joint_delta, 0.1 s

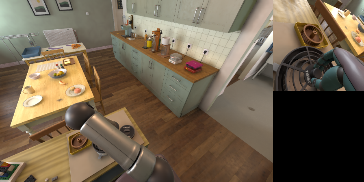R joints -32 64 -27 110 -47 -44 38, 500 139 913, 0 0 -100, 77 64 0, 20, tips 15 28 124, 23 63 125, 7 62 125, -10 43 56, -22 42 51. Torso joints 870. Base. Camera 15 112 1765, 66 -38 -65, -49 -87 0

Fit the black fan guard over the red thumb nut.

R382505491531850654573485t502526491i498488496m499488496r499500500l500500501 T501 B500500500
